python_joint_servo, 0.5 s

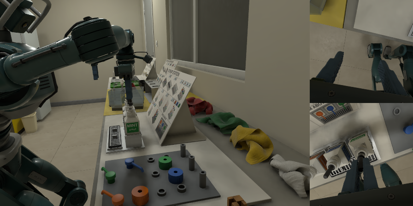R joints 108 38 -94 108 -75 92 -91, 422 -134 219, 1 0 -100, -35 -94 0, 8. L joints 104 70 -79 124 -73 107 -134, 344 286 252, 1 0 -100, -18 -98 0, 65. Torso joints 318. Base. Camera 241 -903 392, 33 91 -26, 93 -36 -5
right.servo_j([1.883, 0.671, -1.649, 1.877, -1.314, 1.607, -1.585])
right.gripper.move(0.008)
left.servo_j([1.807, 1.225, -1.375, 2.156, -1.267, 1.864, -2.334])
left.gripper.move(0.065)
torso.move(0.318)
base.move(0.000, 0.000, 0.000)

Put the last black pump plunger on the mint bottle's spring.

right.servo_j([1.859, 0.678, -1.677, 1.902, -1.346, 1.569, -1.572])
right.gripper.move(0.006)
left.servo_j([1.805, 1.226, -1.376, 2.157, -1.268, 1.862, -2.334])
torso.move(0.319)
